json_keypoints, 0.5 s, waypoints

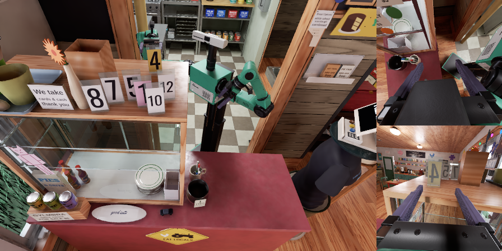R 504 -27 1681, 61 78 9, 79 -62 0, 80. L 274 267 1424, 27 -42 -87, -76 -65 8, 80. Camera 1026 749 2107, -51 -48 -71, -72 70 4
{"right": {"points": [430.7, -121.2, 1669.9, 464.8, 3.7, 1681.1, 543.6, -57.8, 1681.3]}, "left": {"points": [241.5, 317.2, 1527.6, 236.0, 234.3, 1427.6, 312.0, 298.9, 1419.9]}}

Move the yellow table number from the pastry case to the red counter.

{"right": {"points": [494.7, -18.4, 1707.6, 522.1, 108.7, 1705.4, 604.2, 51.6, 1705.2]}, "left": {"points": [242.3, 320.0, 1527.1, 236.7, 236.9, 1427.3, 312.7, 301.4, 1419.4]}}
